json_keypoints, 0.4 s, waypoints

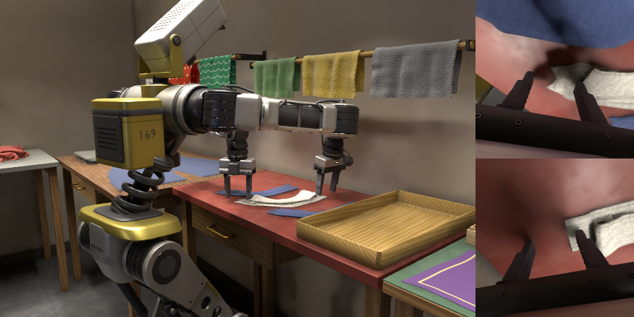R 545 -212 784, 3 17 -98, -98 20 0, 60. L 306 -26 784, 0 0 -100, 38 -93 0, 60. Base. Camera -580 -852 1130, 72 67 -18, 68 -73 -2
{"right": {"points": [541.0, -233.0, 902.5, 584.0, -220.4, 784.2, 505.5, -204.2, 784.6]}, "left": {"points": [306.2, -25.5, 904.4, 321.5, -63.1, 784.5, 291.0, 11.1, 784.3]}, "base": [0.0, 0.0, 0.000]}

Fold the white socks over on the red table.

{"right": {"points": [540.6, -232.9, 902.7, 584.0, -220.5, 784.5, 505.4, -204.2, 784.6]}, "left": {"points": [306.3, -22.7, 903.4, 318.6, -53.3, 783.5, 293.9, 7.1, 783.4]}, "base": [0.1, 0.0, 0.000]}
